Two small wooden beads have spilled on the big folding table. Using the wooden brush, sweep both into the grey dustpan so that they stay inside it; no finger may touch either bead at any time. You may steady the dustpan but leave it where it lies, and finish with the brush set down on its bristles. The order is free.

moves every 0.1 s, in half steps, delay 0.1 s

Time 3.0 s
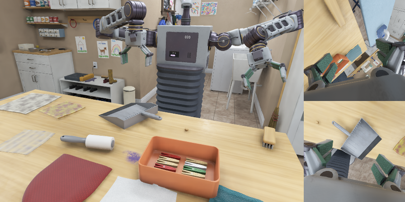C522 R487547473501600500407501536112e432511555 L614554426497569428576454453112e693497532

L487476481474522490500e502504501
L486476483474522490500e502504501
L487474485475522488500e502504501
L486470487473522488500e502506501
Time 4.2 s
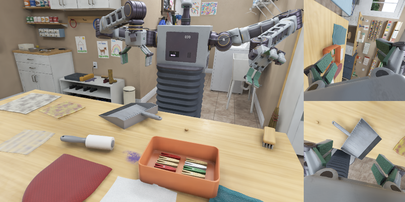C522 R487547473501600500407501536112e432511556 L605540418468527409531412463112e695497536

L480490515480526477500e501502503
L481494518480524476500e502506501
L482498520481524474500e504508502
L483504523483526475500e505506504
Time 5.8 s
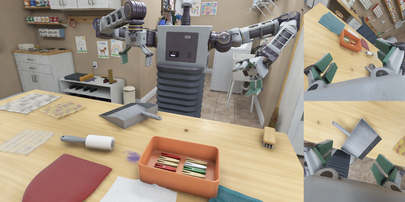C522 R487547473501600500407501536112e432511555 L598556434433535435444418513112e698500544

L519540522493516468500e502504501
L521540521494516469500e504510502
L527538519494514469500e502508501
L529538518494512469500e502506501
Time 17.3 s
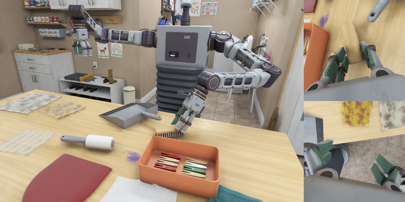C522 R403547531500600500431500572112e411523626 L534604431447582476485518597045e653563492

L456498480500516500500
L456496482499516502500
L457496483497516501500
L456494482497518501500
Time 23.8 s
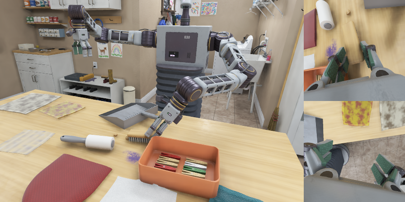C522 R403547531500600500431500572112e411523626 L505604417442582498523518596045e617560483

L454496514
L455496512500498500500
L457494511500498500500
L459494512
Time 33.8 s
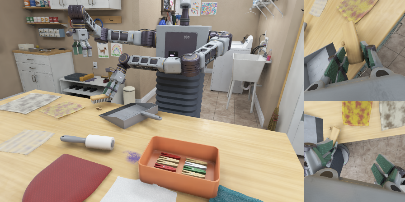C522 R403547531500600500431500572112e411523625 L439600518456577454447519583045e558553505

hold
hold
hold
hold
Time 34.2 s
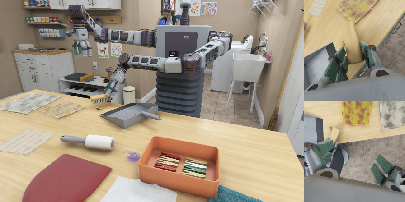C522 R403547531500600500431500572112e411523625 L439600518456578455447519583045e558553505

hold
L510512498499506502500
L517526492499512502500
L520528485
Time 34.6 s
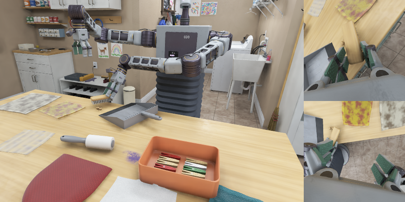C522 R403547531500600500431500572112e411523625 L440602517455577455450519584045e558553505

L516518483
L514508480500490500500
L511500476500478500500
L512494475500472500500
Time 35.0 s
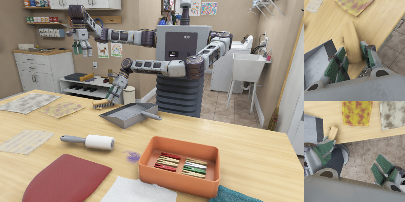C522 R403547531500600500431500572112e411523625 L443606513455577455448519583045e562555502

L514496474500470500500
L520496472500470500500e485488509
L526496468500472500500e489476499
L530492468497476501500e498480495
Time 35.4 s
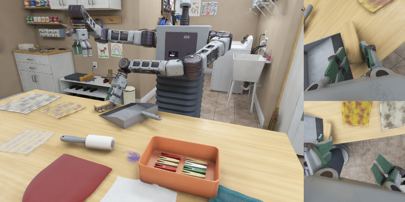C522 R403547531500600500431500572112e411523626 L445606507466578447431518570045e560555504

L532490468500480500500
L533488471500486500500
L535488472500490500500
L538490474500492500500
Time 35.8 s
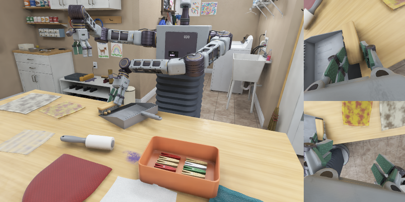C522 R403547531500600500431500572112e411523626 L452605500474577443423518561045e562552501

L541494473
L541496473
L543498473
L543498473498502499500
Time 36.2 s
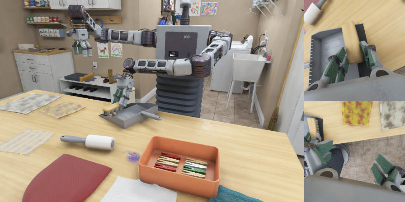C522 R403547531500600500431500572112e411523626 L460604494475578442421518559045e569552496

L543498473498506499500
L534496478500506500500
L525496485500504500500
L514496493500502500500
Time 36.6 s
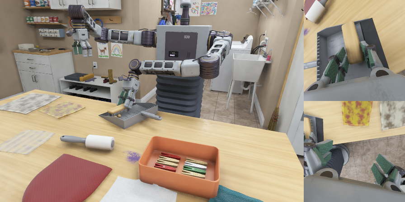C522 R403546531500600500431500572112e411523626 L467604488473577443423519561045e578551490

hold
hold
hold
hold
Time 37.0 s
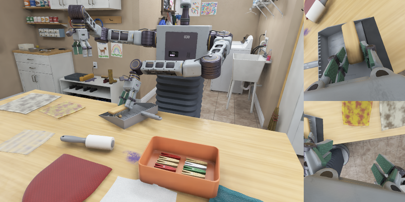C522 R403547531500600500431500572112e411523626 L468604488473577443424519562045e579551489

L501478503
L493460506
L474450510500506500500
L451456515500512500500
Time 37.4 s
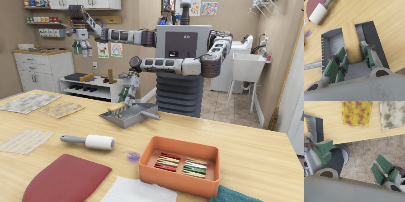C522 R403547531500600500431500572112e411523626 L467599488473577443424519562045e579550489

L428470518499518502500
L415486518499522502500
L408494518499526502500
L408498518499526502500
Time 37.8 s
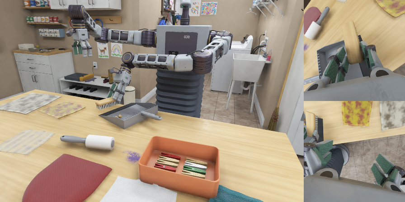C522 R403547531500600500431500572112e411523626 L450595492465578447433519572045e569546494

L420508516499522502500
L436522515499518502500
L463536509499512502500
L485542504
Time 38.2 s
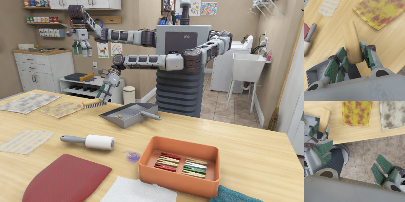C522 R403547531500600500431500572112e411523626 L434599495458578453444519581045e558546503

L500540500499502502500
L504532502
L504518502
hold
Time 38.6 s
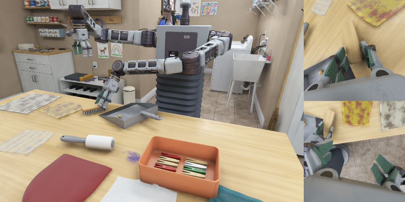C522 R403546531500600500431500572112e411523626 L433607495457577453445519582045e557550505

hold
L504498502500500500523
hold
L504498502
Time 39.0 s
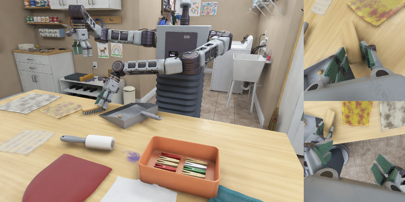C522 R403547531500600500431500572112e411523626 L433607495457577453445519582051e557550505

hold
hold
hold
L508490506
L516476514
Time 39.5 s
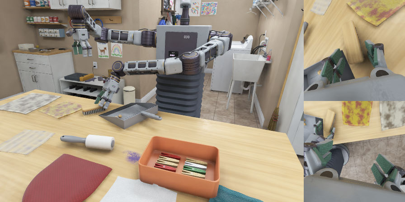C522 R403547531500600500431500572112e411523626 L433607495457577453445519582068e557550505

L524456524500500500503
L531440529
L539426526500500500516
L542416519
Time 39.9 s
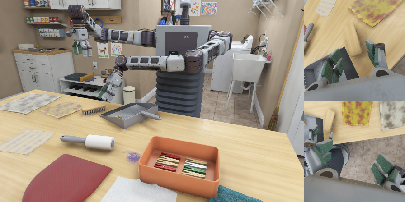C522 R403547531500600500431500572112e411523626 L438598500457577453446519582073e560547501

L544408509500500500526
L543408502
L538420498501500498519
L527442499
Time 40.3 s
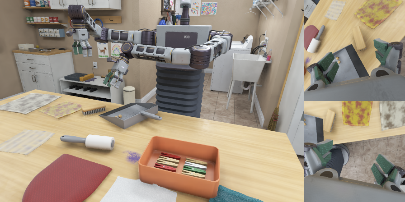C522 R403547531500600500431500572112e411523626 L447579502456577453446519582107e566540495

L515464500
hold
L504494500
hold
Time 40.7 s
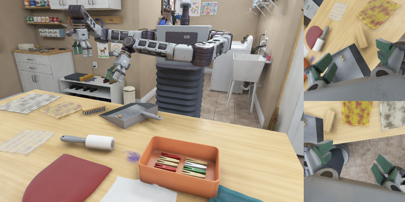C522 R403547531500600500431500572112e411523626 L449574501457577454446519582112e568537492

hold
hold
hold
hold
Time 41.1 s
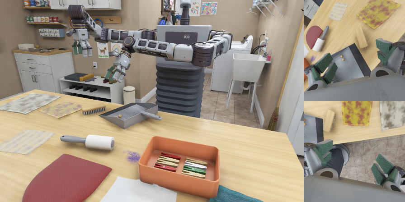C522 R403547531500600500431500572112e411523626 L449573501457577454446519582112e568537492

hold
hold
hold
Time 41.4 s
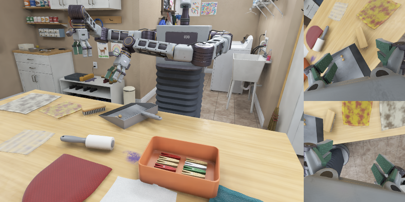C522 R403547531500600500431500572112e411523626 L449574501457577454446519582112e568537492

hold
hold
hold
hold
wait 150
done
